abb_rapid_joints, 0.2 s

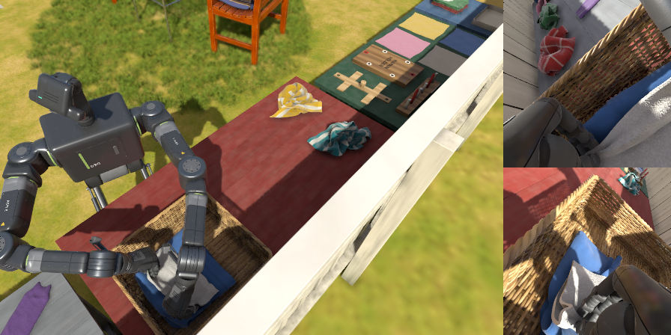R joints 95 24 -81 80 108 -71 -51, 534 -10 847, 7 -3 -100, -21 98 -5, 0, tips 12 37 124, 20 53 126, 1 51 127, -12 47 122, -28 49 109. L joints 100 7 -87 35 104 -65 -47, 706 43 846, 8 14 -99, -36 93 10, 2, tips 15 -35 124, 21 -52 126, 4 -52 126, -12 -47 121, -27 -49 109. Torso joints 175. Base. Camera 1068 65 1951, -53 32 -79, 50 87 2
T_ROB_R: MoveAbsJ [94.7,24.1,-80.9,80.2,107.6,-70.5,-51.0], vmax, fine, tool0;
T_ROB_R: g_MoveTo 0.4;
T_ROB_R: Set_thumb [12.4,36.6,124.4];
T_ROB_R: Set_index [19.5,53.0,126.0];
T_ROB_R: Set_middle [1.2,51.1,126.5];
T_ROB_R: Set_ring [-12.4,47.2,121.8];
T_ROB_R: Set_little [-28.0,49.5,109.3];
T_ROB_L: MoveAbsJ [99.8,6.8,-86.5,34.8,104.0,-64.6,-47.4], vmax, fine, tool0;
T_ROB_L: g_MoveTo 2.3;
T_ROB_L: Set_thumb [15.0,-34.8,124.5];
T_ROB_L: Set_index [20.9,-51.6,126.0];
T_ROB_L: Set_middle [4.4,-52.4,126.1];
T_ROB_L: Set_ring [-12.3,-47.2,121.4];
T_ROB_L: Set_little [-27.1,-49.0,109.5];
Set_torso [174.9];
Set_base [0.0,0.0,0.0];

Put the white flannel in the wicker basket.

T_ROB_R: MoveAbsJ [94.3,24.5,-80.8,79.6,107.8,-71.0,-52.1], vmax, fine, tool0;
T_ROB_R: g_MoveTo 0.0;
T_ROB_R: Set_thumb [20.0,74.5,105.2];
T_ROB_R: Set_index [19.6,31.1,115.8];
T_ROB_R: Set_middle [5.1,38.6,119.3];
T_ROB_R: Set_ring [-12.3,46.9,121.6];
T_ROB_R: Set_little [-27.9,49.5,109.3];
T_ROB_L: MoveAbsJ [99.5,5.2,-86.4,32.7,103.9,-64.5,-48.1], vmax, fine, tool0;
T_ROB_L: g_MoveTo 0.0;
T_ROB_L: Set_thumb [20.0,-72.0,106.0];
T_ROB_L: Set_index [18.8,-28.0,114.9];
T_ROB_L: Set_middle [5.0,-41.4,119.7];
T_ROB_L: Set_ring [-12.3,-46.8,121.2];
T_ROB_L: Set_little [-27.0,-49.0,109.5];
Set_base [-0.1,0.1,0.0];
